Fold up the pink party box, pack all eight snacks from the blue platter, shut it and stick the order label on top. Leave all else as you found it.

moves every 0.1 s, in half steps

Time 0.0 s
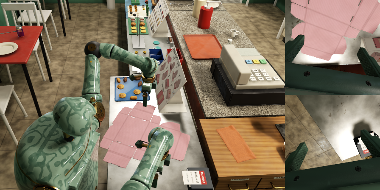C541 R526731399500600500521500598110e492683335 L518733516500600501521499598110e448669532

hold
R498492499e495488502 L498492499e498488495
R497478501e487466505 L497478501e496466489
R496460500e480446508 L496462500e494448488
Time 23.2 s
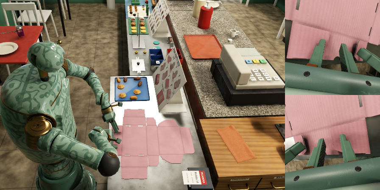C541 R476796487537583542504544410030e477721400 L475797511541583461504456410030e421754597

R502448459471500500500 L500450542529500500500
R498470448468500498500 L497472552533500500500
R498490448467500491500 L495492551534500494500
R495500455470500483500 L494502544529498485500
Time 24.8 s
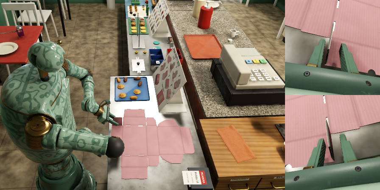C541 R476794470574567503504500400030e480722423 L474796528574567503504500400030e417757596

hold
hold
hold
hold
hold
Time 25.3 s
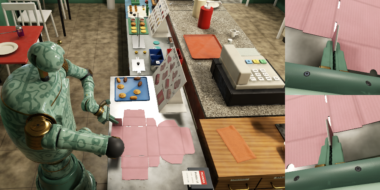C541 R477794470574567504504501400002e480722423 L474796528574567503504500400002e417756596

R505496498499500521500e502478463 L508496502499500520500
R512490497497500543500e503454433 L514492502500500542500
R517490497497500552500 L517492502502500552500
R517492497498500555500 L516492503502500552500
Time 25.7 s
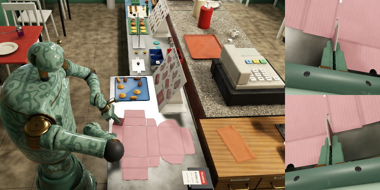C541 R479792470552585502504500400002e481714413 L477794528551586502504499400002e424754595

R516494499498500555500 L516494503502500552500
R516496499498500555500 L519496502502502552500
R519498498498502555500 L519498502501502554500
R519500498498502555500 L519500502501500554500
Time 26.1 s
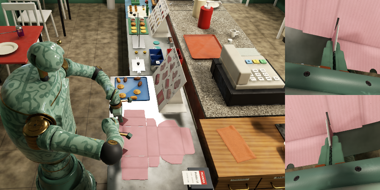C541 R483791470515599501504500400002e480706404 L481792528515599500504499400002e436748591

R521502499498500555500 L519502502502500552500
R521504499497500552500 L521504503502502552500
R521506499497500552500 L521506503500502551500
R521508499497500552500 L519508502500502551500
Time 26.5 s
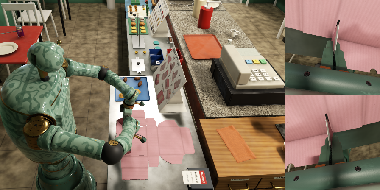C541 R487791470480598500504500400002e480708406 L485793528480598499505500400002e449741583

R521510499498500550500 L519510502500502551500
R519512498497500547500 L519512502501502549500
R516512499498500546500 L516514503500502547500
R516512499497500543500e494560577 L514514502499502544500
